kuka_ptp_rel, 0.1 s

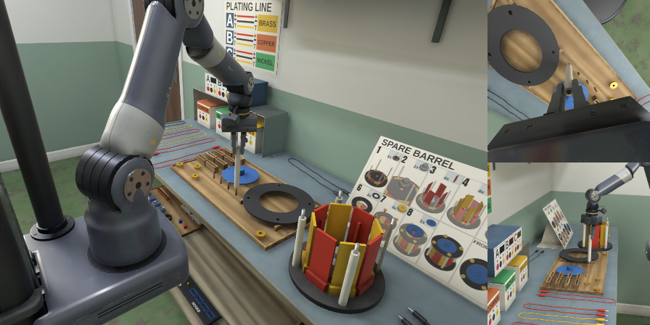R joints -22 37 85 0 58 142, 494 177 186, 0 1 -100, -86 50 0, 16. Torso joints 569. Base. Camera -73 -557 605, 56 70 -45, 79 -61 4

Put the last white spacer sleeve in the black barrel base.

PTP_REL {A1 1.79, A2 -1.49, A3 0.00, A4 0.01, A5 1.49, A6 -3.97}
GRIP(0.2)
